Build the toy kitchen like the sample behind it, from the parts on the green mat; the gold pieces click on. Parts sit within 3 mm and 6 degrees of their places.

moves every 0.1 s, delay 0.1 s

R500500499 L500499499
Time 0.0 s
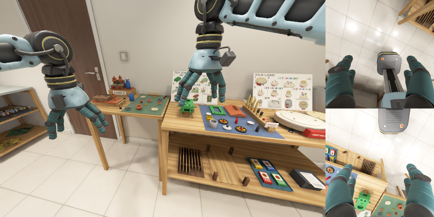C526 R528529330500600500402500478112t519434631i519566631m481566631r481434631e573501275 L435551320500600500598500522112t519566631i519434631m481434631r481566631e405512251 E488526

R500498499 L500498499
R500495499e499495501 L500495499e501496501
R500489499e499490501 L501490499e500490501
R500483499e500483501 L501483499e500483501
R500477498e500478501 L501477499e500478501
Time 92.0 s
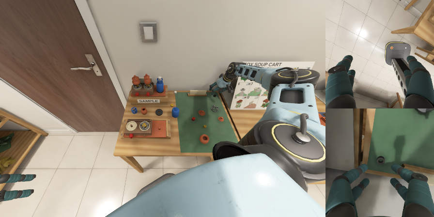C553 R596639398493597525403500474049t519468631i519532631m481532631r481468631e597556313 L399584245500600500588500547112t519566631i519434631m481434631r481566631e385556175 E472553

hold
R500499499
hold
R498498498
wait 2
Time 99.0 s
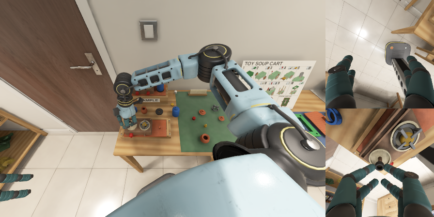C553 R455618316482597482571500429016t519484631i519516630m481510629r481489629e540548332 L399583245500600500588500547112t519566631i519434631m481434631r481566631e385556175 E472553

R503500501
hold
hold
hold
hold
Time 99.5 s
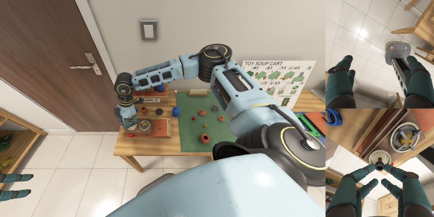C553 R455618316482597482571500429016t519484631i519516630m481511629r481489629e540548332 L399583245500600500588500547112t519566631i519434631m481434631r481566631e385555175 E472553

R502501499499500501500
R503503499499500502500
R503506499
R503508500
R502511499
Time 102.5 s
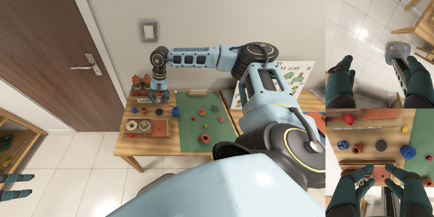C553 R497609350496599487600505505022t519480631i519519631m481519631r481481631e570546329 L399583245500600500588500547112t519566631i519434631m481434631r481566631e385556175 E472553

R542514532503476498500
R542518532503476498500
R541525531502477498500
R538532529502478498500
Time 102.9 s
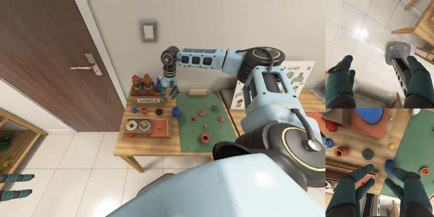C553 R511615361501599489595503532022t519480631i519519631m481519631r481481631e575548327 L399583245500600500588500547112t519566631i519434631m481434631r481566631e385556175 E472553

R528535521501482498500
R517533512501486498500e496507502
R508522505
R503511501501496499500
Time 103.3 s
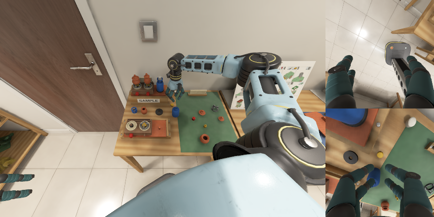C553 R518627367505599490587500549022t519480631i519519631m481519631r481481631e575551327 L399583245500600500588500547112t519566631i519434631m481434631r481566631e385556175 E472553

hold
hold
hold
hold
hold
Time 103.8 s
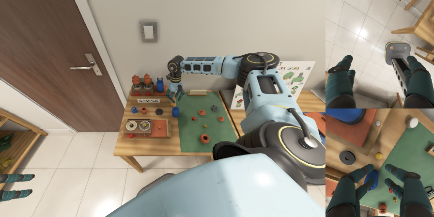C553 R518627367506599491587500550022t519480631i519519631m481519631r481481631e575551328 L399583245500600500588500547112t519566631i519434631m481434631r481566631e385556175 E472553

R500499499
R499499498
hold
hold
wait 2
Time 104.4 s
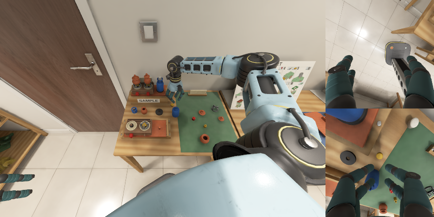C553 R518627367506599491587500550022t519480631i519519631m481519631r481481631e574551328 L399583245500600500588500547112t519566631i519434631m481434631r481566631e385556175 E472553

R501513499t500497500i500504500m500504500r500497500
R501526499
R501538499501500501500r500497500
R501540499
R501535498
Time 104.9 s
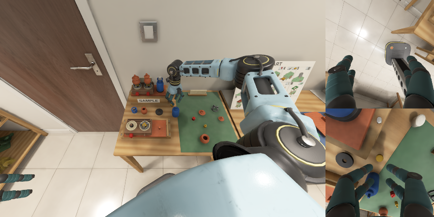C553 R518637367505599491587500550029t519478631i519523631m481523631r481478631e573555328 L399583245500600500588500547112t519566631i519434631m481434631r481566631e385556175 E472553

R501527498
R501516499
hold
hold
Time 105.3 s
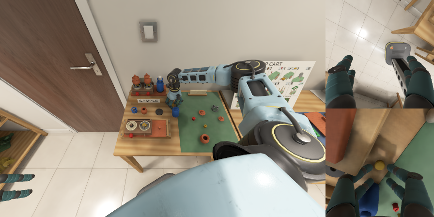C553 R518644366505599491587500550029t519478631i519523631m481523631r481478631e571558328 L399583245500600500588500547112t519566631i519434631m481434631r481566631e385556175 E472553

hold
R500500499t500504501i500496501m500496501r500505500
R500501499m500496500
Rt500504500i500496500m500496500r500505500
Rt500506500i500494500m500495500r500505500
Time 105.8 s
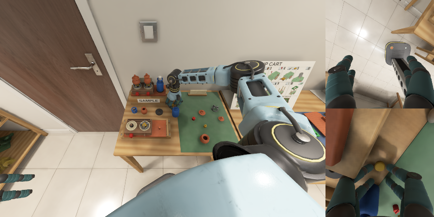C553 R518644367504600492587500550024t519480632i519520631m481520631r481482631e571558329 L399584245500600500588500547112t519566631i519434631m481434631r481566631e385556175 E472553

Ri500494500m500495500r500504500
hold
Rt500503499i500496499m500497499r500503499
Rt500503498i500494497m500497498r500504498
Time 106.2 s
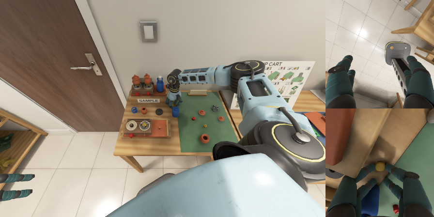C553 R518644367504600492587500550019t519483632i519519632m481515631r481486631e571558329 L399584245500600500588500547112t519566631i519434631m481434631r481566631e385556175 E472553

Rt500506498i500492497m500496498r500506498
R501500499
R501490499t500505499
R501478499
R500462499
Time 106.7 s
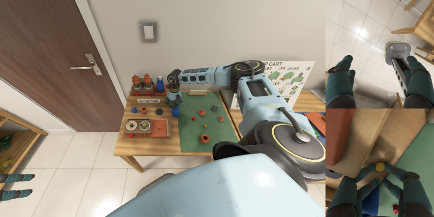C553 R518643366505600492587500550018t519484631i519518631m481512629r481491629e572557328 L399583245500600500588500547112t519566631i519434631m481434631r481566631e385556175 E472553

R499451498500502500500
R491445491500506500500
R481445483500510500500
R469451473499513500500e492482503
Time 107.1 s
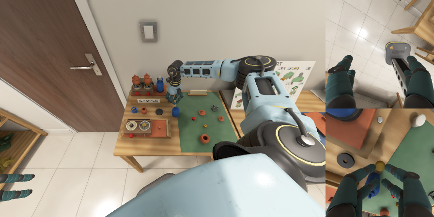C553 R516627365504600492588500547018t519484631i519518631m481511629r481491629e575552327 L399583245500600500588500547112t519566631i519434631m481434631r481566631e385556175 E472553

R460459465499516500500e486483505
R454467460499517500500
R451472457500519500500
R449476456500519500500
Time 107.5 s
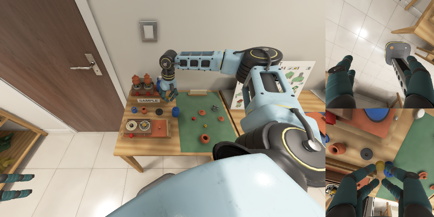C553 R503614354502600491595500530018t519484631i519518631m481511629r481491629e570546329 L399583245500600500588500547112t519566631i519434631m481434631r481566631e385556175 E472553

R448479455499520500500
R448482455499520500500
R448484455499520500500e460488505
R448487455499519501500
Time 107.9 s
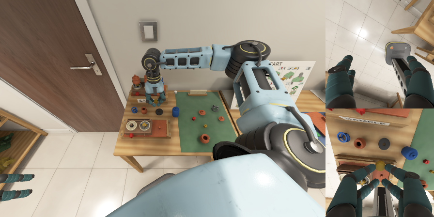C553 R483606337501600491600500504018t519484631i519518631m481511629r481491629e558543331 L399583245500600500588500547112t519566631i519434631m481434631r481566631e385556175 E472553

R448489455499518501500
R448493455499517501500
R450497456499516501500
R457507462499514501500
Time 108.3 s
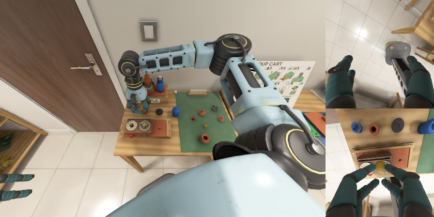C553 R466603323499600490599500484018t519484631i519518631m481511629r481491629e543541331 L399583245500600500588500547112t519566631i519434631m481434631r481566631e385556175 E472553

R467517471499511501500
R481530483500507501500
R492538492
R499536497
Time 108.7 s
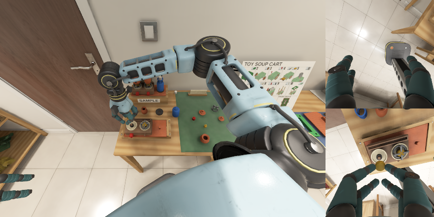C553 R457612315498600490597500474018t519484631i519518631m481511629r481491629e533544330 L399583245500600500588500547112t519566631i519434631m481434631r481566631e386556175 E472553

R502529499
R502517499
R502508500500500500500
hold
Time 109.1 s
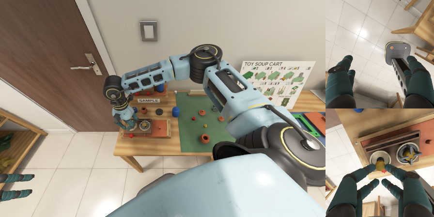C553 R457619315497599490597500474018t519484631i519518631m481511629r481491629e533548330 L399583245500600500588500547112t519566631i519434631m481434631r481566631e385556175 E472553

R501500500
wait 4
R502499500
hold
hold
R502502499499500501500
R502504499499500502500
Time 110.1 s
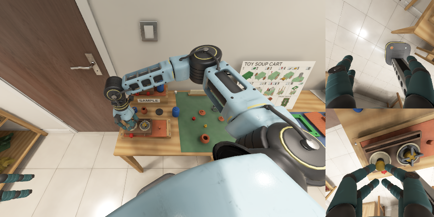C553 R457619315498599490597500474018t519484631i519518631m481511629r481491629e533548330 L399583245500600500588500547112t519566631i519434631m481434631r481566631e385556175 E472553

R502508499
R502509499
R502507499
hold
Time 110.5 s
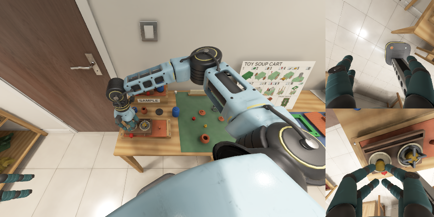C553 R457622315496599489597501474018t519484631i519518631m481511629r481491629e533549330 L399583245500600500588500547112t519566631i519434631m481434631r481566631e385556175 E472553

hold
hold
Rt500513495i500481493m500488495r500511495
Rt500524488i500465481m500472484r500527483
Rt500534478i500453464m500462469r500537468
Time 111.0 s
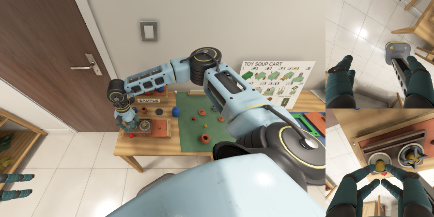C553 R457622315496599489597501474016t519485631i519517631m481507627r481496627e533549330 L399583245500600500588500547112t519566631i519434631m481434631r481566631e385556175 E472553

Rt500534478i500452463m500464470r500535469
R502502499i500452462m500465470r500535469
R502506500t500526484i500458468m500467473r500533472
R501508500
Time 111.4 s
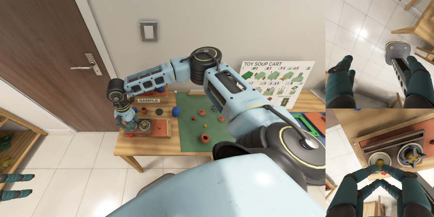C553 R457622315496599490597501474006t519490628i519512629m481505627r481496627e533549331 L399583245500600500588500547112t519566631i519434631m481434631r481566631e385556176 E472553

R501511500t500527483m500466472r500533471
R501512500t500528482i500459467m500466470r500534469
R502513500
hold
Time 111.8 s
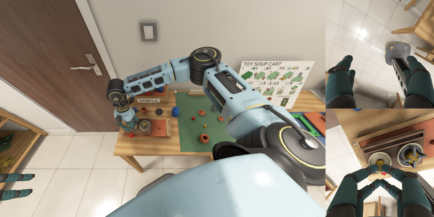C552 R456622316496599491597502474006t519490628i519512629m481505627r481496627e532549331 L398583246500600500588500547112t519566631i519434631m481434631r481566631e385556176 E472553

hold
R501506500t500527484i500461470m500467473r500533472
R501501500t500522488i500466478m500473481r500527480
R501498500t500517492i500473485m500480488r500520487
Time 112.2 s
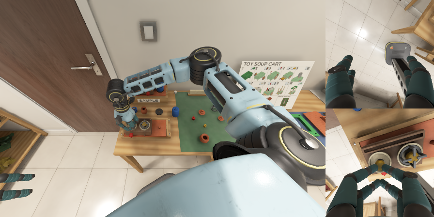C553 R457621315496599491597501474006t519490628i519512629m481506627r481496627e533549331 L398583246500600500588500547112t519566631i519434631m481434631r481566631e385556176 E472553

R502497500t500511496i500481492m500488494r500512493
R502496500t500506499i500489496m500495498r500505498
R502495500t500504499i500492497m500497499r500502499
Rt500502499i500495498m500499500r500501500
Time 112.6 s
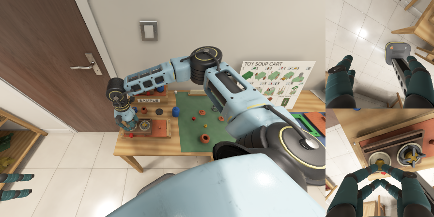C553 R457620315496599489597501474003t519491629i519510629m481507628r481494628e534549330 L399583245500600500588500547112t519566631i519434631m481434631r481566631e385556175 E472553

Rt500501499i500497499m500502500r500499500
R501499499t500498501i500501501m500501501r500498501
Rt500494502i500507503m500506502r500493502
Rr500493503
